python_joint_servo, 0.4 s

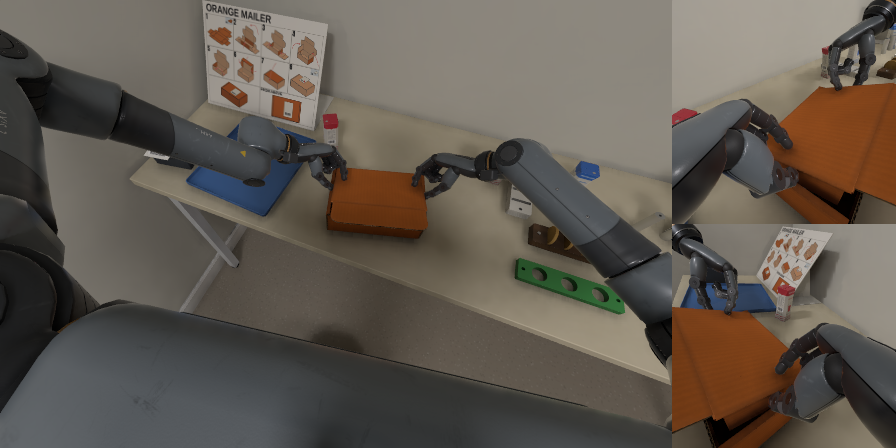R joints 33 48 -40 92 91 -51 -7, 576 -112 109, -27 41 -87, 77 64 6, 11, tips 16 29 124, 26 69 125, 6 44 73, -13 41 66. L joints 80 65 -120 104 55 8 67, 552 112 109, -20 -46 -87, -87 49 -6, 10, tips 16 -31 124, 26 -71 126, 6 -44 74, -13 -40 65. Torso joints 731. Base. Camera 115 14 669, 49 10 -87, 21 -98 0
right.servo_j([0.568, 0.837, -0.701, 1.604, 1.583, -0.891, -0.114])
right.gripper.move(0.011)
right.move_thumb(0.016, 0.029, 0.124)
right.move_index(0.026, 0.069, 0.125)
right.move_middle(0.006, 0.044, 0.073)
right.move_ring(-0.013, 0.041, 0.066)
left.servo_j([1.405, 1.126, -2.093, 1.808, 0.962, 0.144, 1.161])
left.gripper.move(0.010)
left.move_thumb(0.016, -0.031, 0.124)
left.move_index(0.026, -0.071, 0.126)
left.move_middle(0.006, -0.044, 0.074)
left.move_ring(-0.013, -0.040, 0.065)
torso.move(0.731)
base.move(0.000, 0.000, 0.000)

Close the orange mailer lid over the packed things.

right.servo_j([0.662, 0.833, -0.809, 1.570, 1.516, -0.974, 0.050])
right.gripper.move(0.021)
right.move_thumb(0.017, 0.021, 0.124)
right.move_index(0.026, 0.072, 0.125)
right.move_middle(0.006, 0.044, 0.074)
left.servo_j([1.647, 0.958, -2.401, 1.759, 0.977, 0.206, 1.399])
left.gripper.move(0.016)
left.move_thumb(0.017, -0.023, 0.124)
left.move_index(0.025, -0.070, 0.125)
left.move_ring(-0.013, -0.040, 0.066)
torso.move(0.733)
